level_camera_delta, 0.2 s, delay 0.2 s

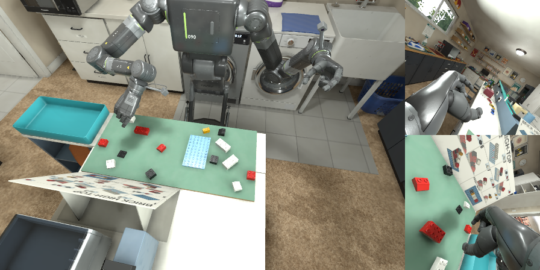R -328 655 551, -47 87 10, -21 0 -98, 33, tips 15 13 124, 15 79 125, 6 43 74, -10 40 66, -22 39 59. L 355 432 503, -72 17 -68, -63 26 73, 32, tips 15 -14 124, 15 -79 125, 6 -44 74, -10 -40 65, -21 -39 59. Base. Camera 781, -1 81 58, 100 1 0

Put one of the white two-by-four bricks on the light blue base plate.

R527538516500499500498t500503500i500496500m500499500r500500500l500500500 L462535497501512466498t499499500i500501500m500500501r500500501l500501500
